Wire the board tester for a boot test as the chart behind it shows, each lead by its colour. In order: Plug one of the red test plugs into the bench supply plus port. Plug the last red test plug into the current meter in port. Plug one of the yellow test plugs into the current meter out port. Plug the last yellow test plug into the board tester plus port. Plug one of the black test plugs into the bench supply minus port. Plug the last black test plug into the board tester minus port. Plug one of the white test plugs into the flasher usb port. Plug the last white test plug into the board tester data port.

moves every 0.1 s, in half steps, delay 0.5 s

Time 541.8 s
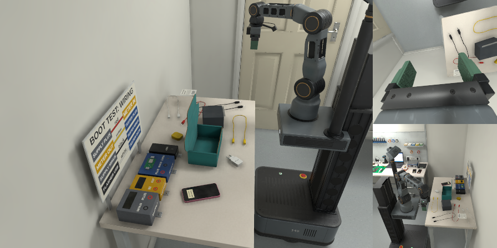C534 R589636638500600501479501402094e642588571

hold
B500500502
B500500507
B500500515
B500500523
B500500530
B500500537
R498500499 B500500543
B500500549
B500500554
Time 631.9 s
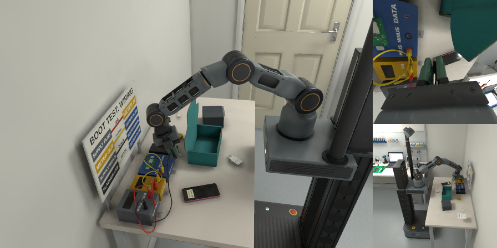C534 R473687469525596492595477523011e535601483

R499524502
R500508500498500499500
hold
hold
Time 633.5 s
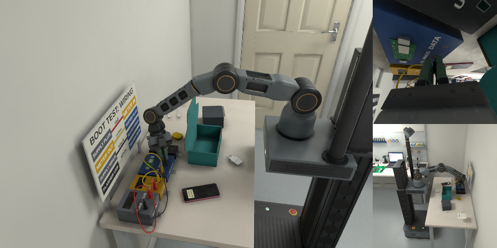C534 R464705479515591461592501539011e529617493

R504534499
R504534499
R504532499
hold
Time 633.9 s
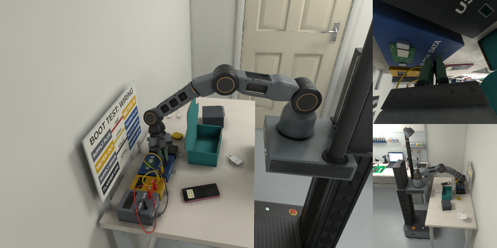C534 R464706479515590460592502539011e529619493

R503522499
R501512498
R500504500
R500498500
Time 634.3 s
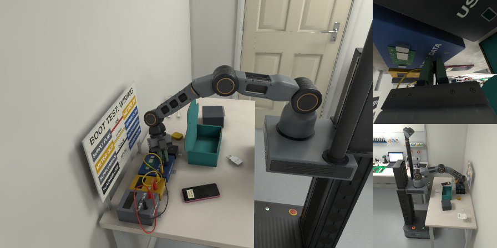C534 R464708479515590459592502539011e529620494

R500496500
hold
hold
R500496500500500500515
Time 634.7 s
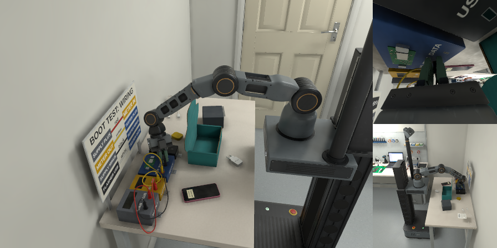C534 R464708479516590460592501539011e529619493

hold
hold
hold
hold
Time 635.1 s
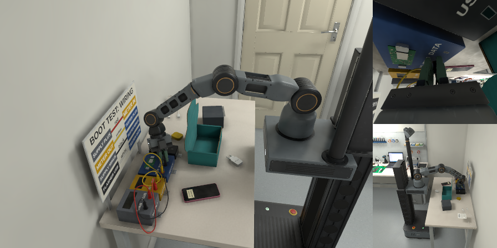C534 R464708479515591461592501539011e529618493

hold
hold
hold
R496478511499502502504
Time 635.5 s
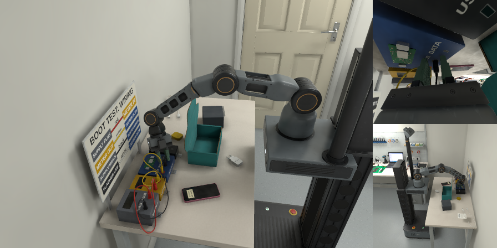C534 R464707479515591461592501539026e529618493

R494456525501508503500
R492446546506526500500
R492450560509546497500
R494462567511556493500
R497474570511560491500
R499486569512560489500
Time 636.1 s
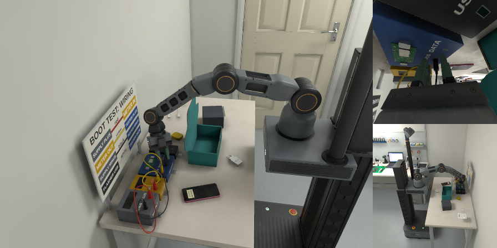C534 R463702481513591461593502536026e530615494

R500492567510562488500
R499496565509560490500
R499496565507562490500
R499496563507562492500
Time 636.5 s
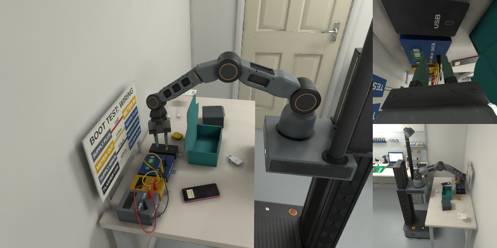C534 R462694495503594465600496498030e534606500

R502498561507560492500
R502498561507560492500
R500498561506562494500
R502498561506562494500
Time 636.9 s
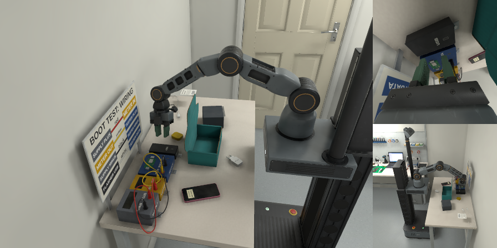C534 R462692510495596472588490453030e536603506

R503498564506562494500
R503498564506562495500
R504500562505562497500
R505500563505562497500
